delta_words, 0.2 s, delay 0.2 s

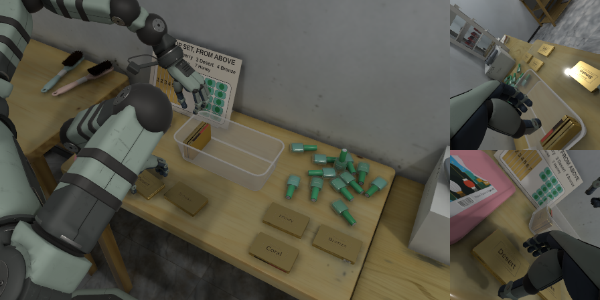R -204 764 653, 3 100 2, 65 -4 76, 72, tips 13 -3 104, 18 82 105, 3 82 105, -11 82 102. L -90 619 763, 1 100 0, -86 1 51, 22, tips 12 -22 105, 18 -57 105, 3 -57 105, -10 -57 102. Base. Camera 795, -1 71 70, 100 1 0

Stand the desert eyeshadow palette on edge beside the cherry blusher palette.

R down 20 near 1 tipaway 0 open 1t500500500i500500500m500500500r500500500 L right 0t500501500i500500500r500500500 B500500500
